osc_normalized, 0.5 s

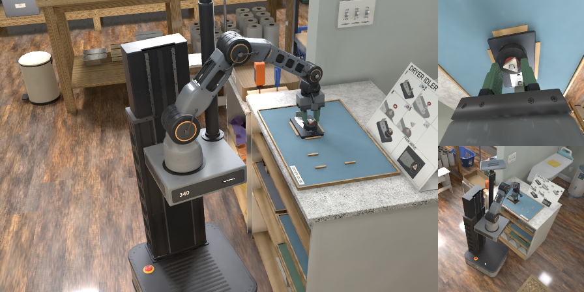R 88 518 72, 7 4 -100, -22 -97 -5, 37. Base. Camera 1506 -466 1076, -77 32 -55, 41 91 -4

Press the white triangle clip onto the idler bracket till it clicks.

[-0.001, -0.066, 0.266, -0.001, 0.003, -0.003, 0.03, 0.000, 0.000, 0.000]
